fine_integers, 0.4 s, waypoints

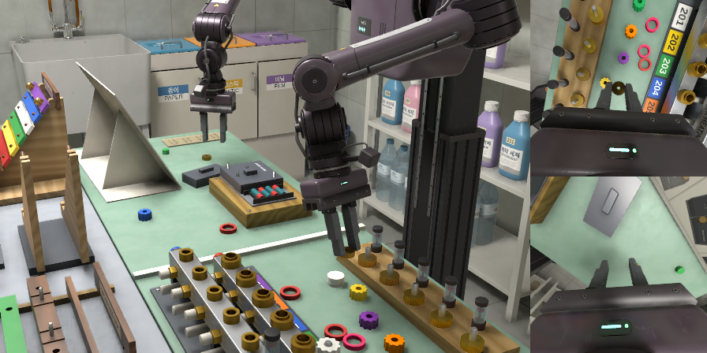R 443 -255 82, 0 1 -100, 81 -59 0, 37. L 468 466 110, -7 34 -94, 98 21 1, 23. Base. Camera 981 1291 613, -38 -85 -37, -91 40 0
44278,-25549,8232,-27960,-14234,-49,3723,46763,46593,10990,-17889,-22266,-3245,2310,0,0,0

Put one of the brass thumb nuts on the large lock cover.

44375,-31605,3511,-26102,-17455,-33,3723,44949,35256,10830,-14658,-24230,-2557,1668,-2,-4,0
